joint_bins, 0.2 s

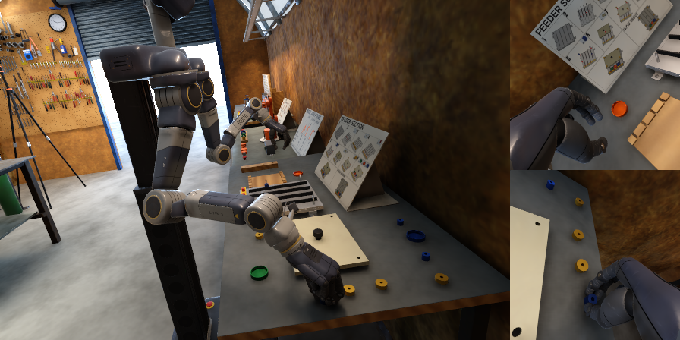R joints -64 -26 97 87 28 -53 -4, 370 -517 19, 0 0 -100, 87 -49 0, 9, tips 15 34 124, 25 57 126, 6 59 125, -10 41 63, -22 39 57. L joints 52 13 -12 109 34 -98 -47, 404 348 143, 0 0 -100, -94 34 0, 27, tips 15 -26 124, 24 -68 126, 6 -68 125, -10 -41 66, -21 -39 59. Torso joints 716. Base. Camera 254 -1033 519, 1 94 -33, 99 -5 -14

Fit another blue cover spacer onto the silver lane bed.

128 128 128 128 128 128 128 0 128 128 128 127 127 128 128 128 128 128 128 127 129 128 127 128 128 128 128 128 128 128 71 128 128 128 128 128 128 128 128 128 128 128 128 128 128 128 128 128 128 128
